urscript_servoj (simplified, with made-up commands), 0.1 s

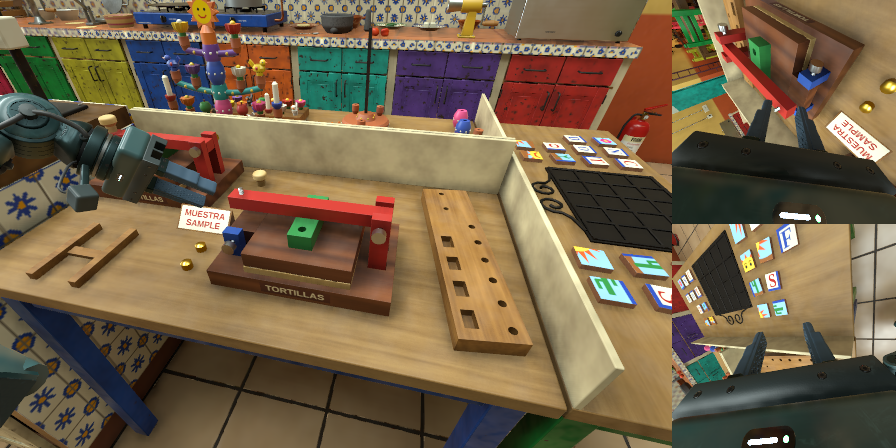R joints 116 68 -89 122 -97 92 139, 447 -300 229, 51 -9 -85, -86 -8 -51, 52. L joints 73 96 -70 107 -48 55 11, 439 372 157, 50 -62 -61, 1 70 -71, 34. Torso joints 244. Base. Head 20 38. Camera 111 29 425, 74 27 -61, 34 -94 0
right: servoj([2.0237, 1.1950, -1.5505, 2.1315, -1.6844, 1.6118, 2.4319])
right: rq_move(134)
left: servoj([1.2719, 1.6801, -1.2193, 1.8657, -0.8434, 0.9546, 0.1927])
left: rq_move(177)
set_torso([0.244])
set_base([0.000, 0.000, 0.0000])
set_head([0.3464, 0.6589])

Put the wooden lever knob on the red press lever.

right: servoj([2.0243, 1.1945, -1.5503, 2.1321, -1.6841, 1.6130, 2.4328])
left: servoj([1.2717, 1.6804, -1.2198, 1.8659, -0.8425, 0.9531, 0.1914])
set_base([-0.005, 0.031, -0.0555])
set_head([0.3447, 0.6593])
